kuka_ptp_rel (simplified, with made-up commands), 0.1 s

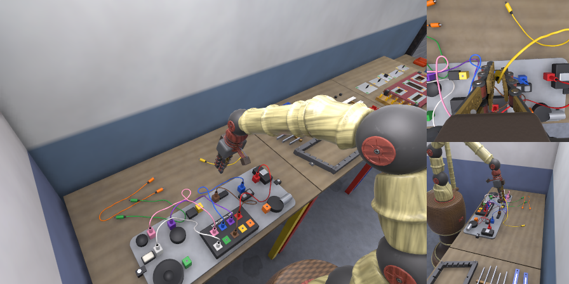R joints -10 -1 29 100 0 39 -3, 577 101 1015, 22 4 -97, 23 -97 1, 12. Torso joints 176. Base. Camera 31 411 1755, 64 -31 -70, -38 -92 6

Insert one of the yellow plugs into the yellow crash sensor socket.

PTP_REL {A1 -2.90, A2 0.10, A3 0.21, A4 0.27, A5 -1.01, A6 0.13, A7 3.79}
GRIP(6.9)
